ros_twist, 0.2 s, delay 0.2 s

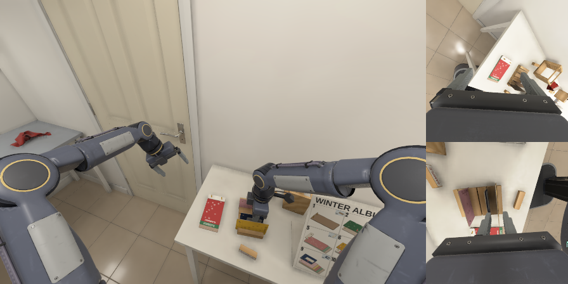R 401 -166 155, 0 1 -100, -98 19 0, 26. L 568 168 243, 11 -41 -90, 24 -87 43, 108. Base. Camera 59 0 774, 79 0 -61, 0 -100 0

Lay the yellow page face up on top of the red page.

right_twist: {linear: {x: 0.000, y: 0.000, z: 0.000}, angular: {x: 0.00, y: 0.00, z: 0.00}}
right_gripper: {position: 0.026}
left_twist: {linear: {x: 0.000, y: 0.000, z: 0.000}, angular: {x: 0.00, y: 0.00, z: 0.00}}
left_gripper: {position: 0.108}
cmd_vel: {linear: {x: 0.000, y: 0.000}, angular: {z: 0.00}}
